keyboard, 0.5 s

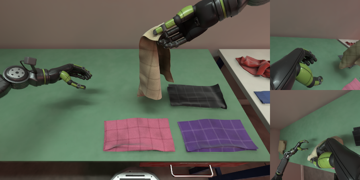R 61 179 341, -91 25 -33, -7 69 72, 0, tips 15 41 125, 21 52 126, 4 49 127, -13 47 122, -28 49 109. L -214 420 383, 80 58 -13, -16 1 -99, 50, tips 15 -14 125, 21 -79 125, 4 -79 125, -13 -80 122, -28 -82 110. Base. Head 0 52. Camera 1403, 0 78 62, 100 0 0

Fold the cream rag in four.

L> r1
